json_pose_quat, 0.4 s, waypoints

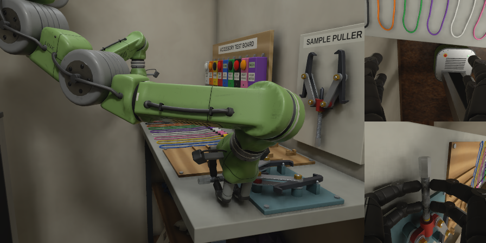R 459 -321 21, 6 71 -70, 5 70 71, 10, tips 18 -12 130, 18 13 131, -18 14 131, -18 -12 130. L 393 354 119, 0 0 -100, 0 -100 0, 126, tips 18 74 147, 18 -74 147, -18 -74 147, -18 74 147. Base. Camera 202 -838 259, 30 94 -18, 95 -31 -1
{"right": {"position": [0.459, -0.321, 0.021], "rotation": [0.017, 0.036, 0.922, 0.386], "gripper": 0.010, "thumb": [0.018, -0.012, 0.130], "index": [0.018, 0.013, 0.131], "middle": [-0.018, 0.014, 0.131], "ring": [-0.018, -0.012, 0.130]}, "left": {"position": [0.393, 0.354, 0.119], "rotation": [0.001, -1.000, 0.000, 0.001], "gripper": 0.126, "thumb": [0.018, 0.074, 0.147], "index": [0.018, -0.074, 0.147], "middle": [-0.018, -0.074, 0.147], "ring": [-0.018, 0.074, 0.147]}, "base": [0.000, 0.000, 0.000]}

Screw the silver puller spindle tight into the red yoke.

{"right": {"position": [0.458, -0.327, 0.016], "rotation": [-0.001, 0.036, 0.998, 0.060], "gripper": 0.012, "thumb": [0.018, -0.014, 0.129], "index": [0.018, 0.014, 0.130], "middle": [-0.018, 0.014, 0.129], "ring": [-0.018, -0.014, 0.130]}}
